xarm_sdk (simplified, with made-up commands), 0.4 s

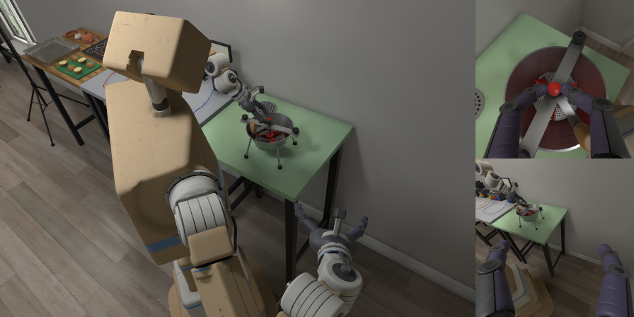R 301 -302 388, 44 80 -41, 84 -53 -12, 126, tips 0 -74 146, 0 74 147. L 397 325 177, 58 -22 -79, -36 -93 -1, 14, tips 0 15 146, 0 -16 146. Base. Camera 16 -693 1046, 16 69 -70, 94 -32 -10
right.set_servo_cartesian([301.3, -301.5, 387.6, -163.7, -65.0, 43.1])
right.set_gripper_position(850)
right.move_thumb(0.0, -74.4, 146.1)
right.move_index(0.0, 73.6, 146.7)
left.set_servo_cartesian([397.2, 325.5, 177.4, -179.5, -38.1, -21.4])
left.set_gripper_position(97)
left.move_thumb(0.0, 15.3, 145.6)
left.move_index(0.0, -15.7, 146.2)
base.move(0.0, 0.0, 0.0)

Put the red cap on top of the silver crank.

right.set_servo_cartesian([301.4, -301.4, 387.6, -163.8, -65.0, 43.2])
left.set_servo_cartesian([396.8, 325.5, 176.4, -179.6, -38.0, -21.3])
left.set_gripper_position(155)
left.move_thumb(0.0, 19.7, 145.8)
left.move_index(0.0, -19.2, 146.4)
